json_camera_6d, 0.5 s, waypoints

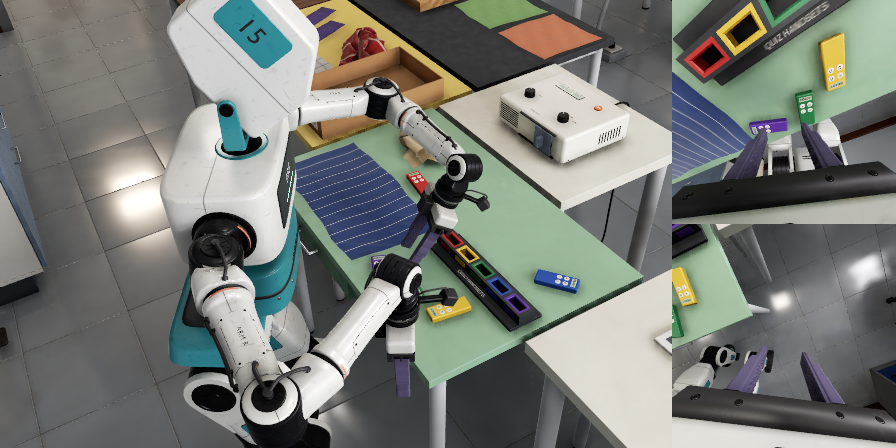R 125 280 1332, 9 76 65, -6 65 -75, 62. L 175 68 1690, -40 73 56, 8 63 -77, 62. Base. Camera 1999, -9 -76 -65
{"right": {"position": [0.125, 0.280, 1.332], "rotation": [0.994, -0.029, -0.105, -0.061, 0.655, -0.754], "gripper": 0.062}, "left": {"position": [0.175, 0.068, 1.690], "rotation": [0.915, 0.258, 0.311, 0.084, 0.631, -0.771], "gripper": 0.062}, "base": [0.000, 0.000, 0.000]}

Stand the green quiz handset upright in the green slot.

{"right": {"position": [0.124, 0.280, 1.333], "rotation": [0.994, -0.029, -0.105, -0.060, 0.656, -0.752], "gripper": 0.062}, "left": {"position": [0.180, 0.122, 1.666], "rotation": [0.834, 0.343, 0.433, 0.132, 0.639, -0.758], "gripper": 0.062}, "base": [0.000, 0.000, 0.000]}
